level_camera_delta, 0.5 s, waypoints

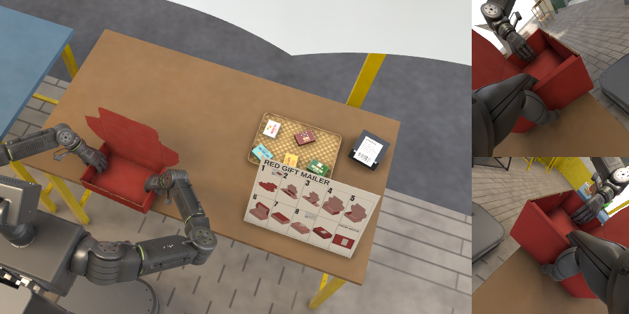R -242 1718 710, 0 100 0, -96 0 28, 3, tips 13 29 104, 17 45 102, 4 44 105, -10 43 101, -23 44 91. L -480 1712 806, -2 100 -6, -94 1 35, 19, tips 13 -25 104, 18 -56 105, 3 -57 105, -11 -58 102, -23 -59 91. Base. Camera 2533, 4 89 45, 100 -4 0

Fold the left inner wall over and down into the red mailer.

R501501501500500500497t503533483i499486492m500487492r500496498l499500501 L502508504503500499499t500503501i500504500m500505500r500504500l500504500 B500500500
